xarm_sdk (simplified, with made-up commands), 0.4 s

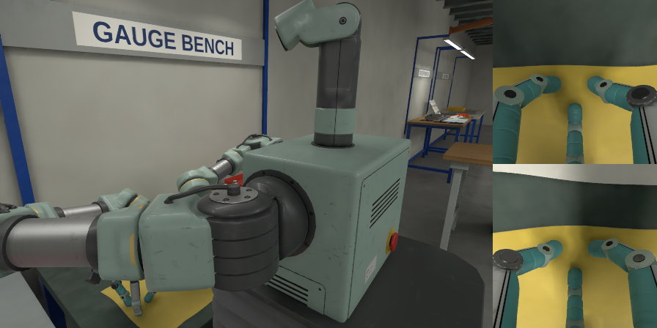R 403 -18 876, 1 0 -100, -85 53 -1, 32, tips 0 -24 147, 21 13 147, -20 12 147. L 401 169 876, 0 0 -100, 88 47 1, 32, tips 0 24 147, 22 -13 147, -20 -11 147. Base. Camera -167 452 1372, 62 -74 -26, -77 -64 0
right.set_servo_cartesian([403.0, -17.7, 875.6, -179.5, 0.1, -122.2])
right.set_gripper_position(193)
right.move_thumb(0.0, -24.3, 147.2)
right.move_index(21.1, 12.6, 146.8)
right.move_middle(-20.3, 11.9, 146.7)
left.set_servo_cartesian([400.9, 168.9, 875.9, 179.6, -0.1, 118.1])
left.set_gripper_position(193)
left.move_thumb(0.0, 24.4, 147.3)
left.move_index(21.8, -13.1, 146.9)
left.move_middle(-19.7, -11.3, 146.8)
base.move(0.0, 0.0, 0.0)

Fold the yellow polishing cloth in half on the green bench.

right.set_servo_cartesian([402.8, -17.9, 871.2, -179.6, -0.1, -122.2])
right.set_gripper_position(157)
right.move_thumb(0.0, -24.3, 146.2)
right.move_index(21.1, 11.6, 146.8)
right.move_middle(-12.3, 7.5, 146.7)
left.set_servo_cartesian([400.5, 168.7, 871.7, 179.9, 0.0, 118.0])
left.set_gripper_position(154)
left.move_thumb(0.0, 24.4, 146.3)
left.move_index(21.8, -12.1, 147.0)
left.move_middle(-11.4, -6.5, 146.9)
